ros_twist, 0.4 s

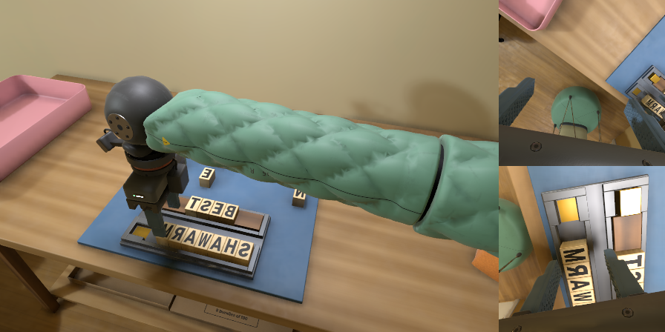R 646 -170 877, 0 1 -100, 94 -34 0, 54. L 754 115 1126, 0 0 -100, 0 -100 0, 110. Camera 271 -253 1305, 74 -12 -66, -15 -99 1

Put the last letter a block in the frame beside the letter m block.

right_twist: {linear: {x: 0.186, y: -0.100, z: 0.010}, angular: {x: 0.00, y: 0.00, z: 1.42}}
right_gripper: {position: 0.054}
left_twist: {linear: {x: 0.000, y: 0.000, z: 0.000}, angular: {x: 0.00, y: 0.00, z: 0.00}}
left_gripper: {position: 0.110}
